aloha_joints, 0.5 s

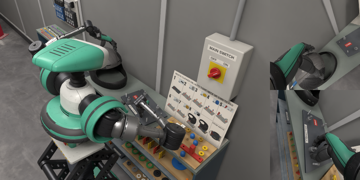R joints 73 41 -92 118 36 -56 42, 431 -3 42, 8 -7 -99, 69 72 1, 28, tips 15 25 125, 24 68 125, 7 68 125, -10 39 64, -22 40 56. L joints 93 91 -65 115 89 -73 15, 465 379 311, -1 1 -100, -99 16 1, 96, tips 15 12 123, 21 -106 124, 4 -106 125, -13 -107 122, -28 -104 102. Torso joints 233. Base. Camera -300 -809 1095, 50 60 -62, 76 -65 0
[1.617, 1.592, -1.131, 2.002, 1.551, -1.271, 0.270, 1.00, 0.015, 0.012, 0.123, 0.021, -0.106, 0.124, 0.004, -0.106, 0.125, -0.013, -0.107, 0.122, -0.028, -0.104, 0.102, 1.280, 0.709, -1.612, 2.063, 0.624, -0.984, 0.733, 0.29, 0.015, 0.025, 0.125, 0.024, 0.068, 0.125, 0.007, 0.068, 0.125, -0.010, 0.039, 0.064, -0.022, 0.040, 0.056, 0.233, 0.000, 0.000, 0.000]

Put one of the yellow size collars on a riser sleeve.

[1.617, 1.592, -1.131, 2.002, 1.551, -1.271, 0.270, 1.00, 0.015, 0.012, 0.123, 0.021, -0.106, 0.124, 0.004, -0.106, 0.125, -0.013, -0.107, 0.122, -0.028, -0.104, 0.102, 1.301, 0.718, -1.594, 2.086, 0.659, -1.008, 0.723, 0.29, 0.015, 0.025, 0.125, 0.024, 0.068, 0.125, 0.007, 0.068, 0.126, -0.010, 0.041, 0.066, -0.021, 0.040, 0.059, 0.233, 0.000, 0.000, 0.000]
